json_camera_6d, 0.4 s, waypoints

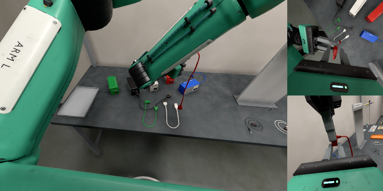R 162 -157 452, 79 -44 42, 61 67 -43, 18. L 176 -184 433, -21 73 65, 75 -30 58, 32. Camera 611, 0 -67 -74
{"right": {"position": [0.162, -0.157, 0.452], "rotation": [0.093, -0.594, -0.799, 0.605, 0.671, -0.428], "gripper": 0.018}, "left": {"position": [0.176, -0.184, 0.433], "rotation": [-0.620, -0.618, 0.483, 0.755, -0.302, 0.582], "gripper": 0.032}}

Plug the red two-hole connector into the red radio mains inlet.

{"right": {"position": [0.162, -0.157, 0.453], "rotation": [0.092, -0.594, -0.799, 0.605, 0.671, -0.429], "gripper": 0.000}, "left": {"position": [0.176, -0.184, 0.432], "rotation": [-0.620, -0.618, 0.483, 0.755, -0.301, 0.583], "gripper": 0.000}}
